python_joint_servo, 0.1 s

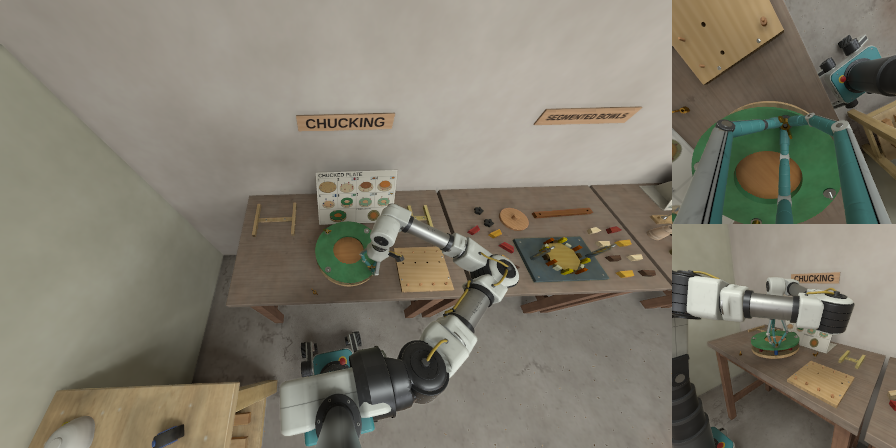R joints 77 63 -68 120 -93 100 124, 403 -228 109, 0 0 -100, -37 93 0, 9, tips 0 -9 198, 10 7 198, -10 7 198. Torso joints 332. Base. Head -10 58. Camera 87 -21 1008, 52 -9 -85, -17 -98 0
arm.servo_j([1.343, 1.102, -1.192, 2.098, -1.615, 1.748, 2.158])
arm.gripper.move(0.009)
arm.move_thumb(0.000, -0.009, 0.198)
arm.move_index(0.010, 0.007, 0.198)
arm.move_middle(-0.010, 0.007, 0.198)
torso.move(0.332)
base.move(0.000, 0.000, 0.000)
head.move(-0.174, 1.012)

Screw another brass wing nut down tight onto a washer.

arm.servo_j([1.331, 1.106, -1.179, 2.101, -1.616, 1.748, 2.775])
arm.gripper.move(0.022)
arm.move_thumb(0.001, 0.006, 0.192)
arm.move_index(-0.018, -0.005, 0.185)
arm.move_middle(0.015, -0.006, 0.186)
head.move(-0.173, 1.012)
